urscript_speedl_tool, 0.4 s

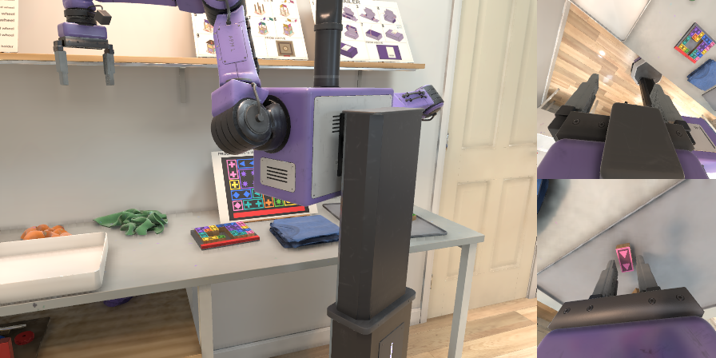R 346 473 1502, 0 100 0, 10 0 99, 34. L -429 -13 948, 0 100 0, 72 0 69, 94. Base. Camera 526, 0 23 97, 100 0 0

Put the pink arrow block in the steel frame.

speedl(in_tool([-0.002, -0.005, 0.050, 0.00, 0.00, 0.00]), a=5) # right
rq_move(162) # right
speedl(in_tool([0.000, 0.000, 0.000, 0.00, 0.00, 0.00]), a=5) # left
rq_move(0) # left
set_base([0.000, 0.000, 0.000])
